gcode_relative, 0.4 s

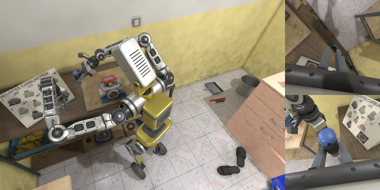R 409 230 394, 24 79 -56, 95 -30 -1, 32. L 395 390 271, 0 0 -100, -25 97 0, 16. Base. Camera -383 443 1057, 46 -45 -76, -72 -70 -1

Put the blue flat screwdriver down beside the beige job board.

T1 G91 G1 X0.2 Y0.3 Z-0.3 A0.0 B0.0 C0.0 S22.5
M100 (base) 0.0 0.0 14.5
